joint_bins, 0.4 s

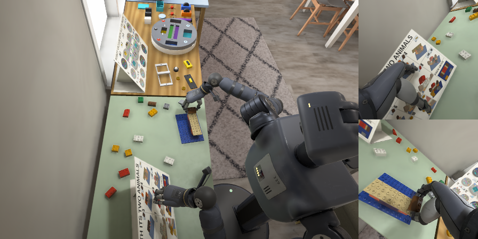R joints -49 21 62 114 76 -68 -36, 186 -538 84, 0 8 -100, 100 -6 0, 42, tips 15 18 124, 23 76 126, 6 76 125, -10 43 56, -22 42 51. L joints 42 10 -57 121 24 -99 37, 420 -60 202, 0 0 -100, -82 57 0, 96, tips 15 12 123, 21 -106 124, 4 -106 125, -13 -107 122, -28 -104 102. Torso joints 741. Base. Camera 533 179 1159, -20 -52 -83, -96 25 8

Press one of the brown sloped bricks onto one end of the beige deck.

128 126 127 127 128 129 125 73 128 128 128 128 128 128 128 128 128 128 128 128 128 128 128 128 128 128 128 128 128 128 255 128 128 128 128 128 128 128 128 128 128 128 128 128 128 128 128 128 128 128
